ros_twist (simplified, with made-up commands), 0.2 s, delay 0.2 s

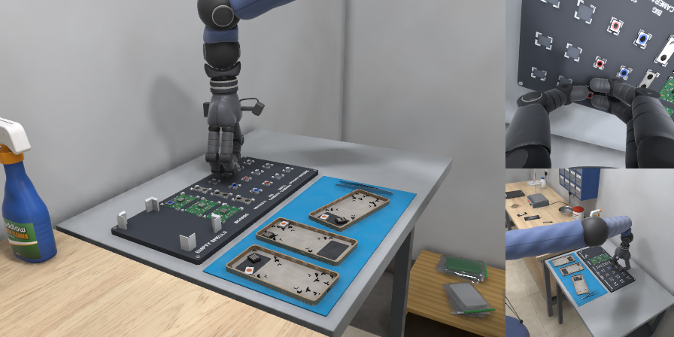R 952 -155 28, -1 0 -100, -46 89 1, 2, tips 0 -13 159, 15 9 159, -15 14 161. Base. Camera 231 508 407, 65 -67 -36, -73 -69 -4

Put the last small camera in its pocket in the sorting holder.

twist: {linear: {x: -0.002, y: 0.001, z: 0.002}, angular: {x: 0.00, y: 0.00, z: 0.00}}
gripper: {position: 0.000}
thumb: {thumb_x: 0.000, thumb_y: 0.000, thumb_z: 0.000}
index: {index_x: 0.000, index_y: 0.000, index_z: 0.000}
middle: {middle_x: 0.000, middle_y: 0.000, middle_z: 0.000}
cmd_vel: {linear: {x: 0.000, y: 0.000}, angular: {z: 0.00}}
